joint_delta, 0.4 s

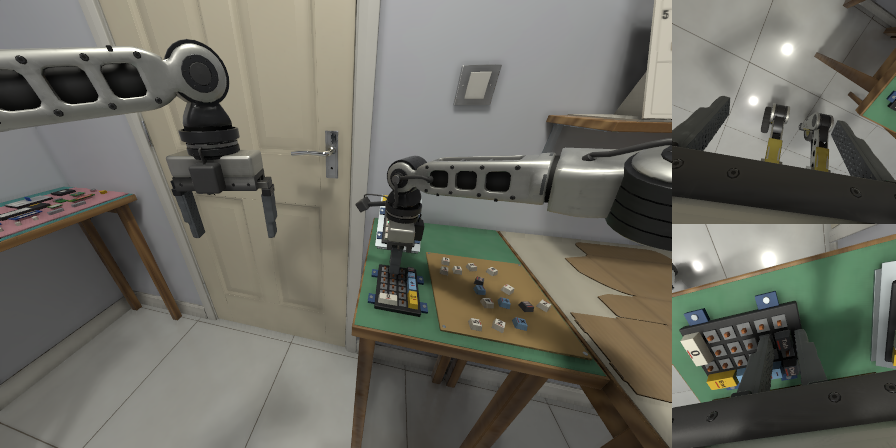R joints 106 23 -112 72 -71 80 -32, 537 -135 27, 0 0 -100, 97 -24 0, 25. L joints 121 37 -101 92 115 -97 54, 447 164 172, 0 0 -100, 0 -100 0, 110. Torso joints 261. Base. Camera 131 0 355, 88 0 -48, 0 -100 0

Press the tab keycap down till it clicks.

R504500502500502505500506 B500500500
